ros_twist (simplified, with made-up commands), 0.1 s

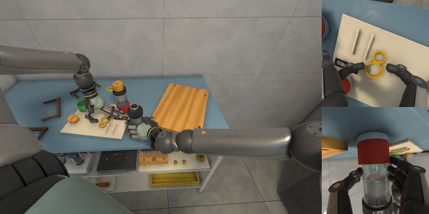R 451 359 876, 35 84 -41, -92 38 0, 54, tips 0 -37 144, 23 39 146, 0 35 147, -23 33 146. L 403 547 831, -8 -22 -97, -63 76 -12, 45, tips 0 33 129, 23 -102 130, 0 -30 130, -23 -103 129. Base. Camera 127 45 1384, 64 36 -68, 49 -87 0

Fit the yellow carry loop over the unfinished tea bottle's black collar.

right_twist: {linear: {x: 0.000, y: 0.000, z: 0.000}, angular: {x: 0.00, y: 0.00, z: 0.00}}
right_gripper: {position: 0.040}
right_thumb: {thumb_x: 0.000, thumb_y: 0.000, thumb_z: 0.000}
right_index: {index_x: 0.000, index_y: 0.000, index_z: 0.000}
right_middle: {middle_x: 0.000, middle_y: 0.000, middle_z: 0.000}
right_ring: {ring_x: 0.000, ring_y: 0.000, ring_z: 0.000}
left_twist: {linear: {x: -0.006, y: 0.005, z: -0.022}, angular: {x: -0.01, y: 0.01, z: -0.30}}
left_gripper: {position: 0.045}
left_thumb: {thumb_x: 0.000, thumb_y: 0.000, thumb_z: 0.000}
left_index: {index_x: 0.000, index_y: 0.011, index_z: 0.004}
left_middle: {middle_x: 0.000, middle_y: 0.015, middle_z: -0.005}
left_ring: {ring_x: 0.000, ring_y: 0.010, ring_z: 0.004}
cmd_vel: {linear: {x: 0.000, y: 0.000}, angular: {z: 0.00}}
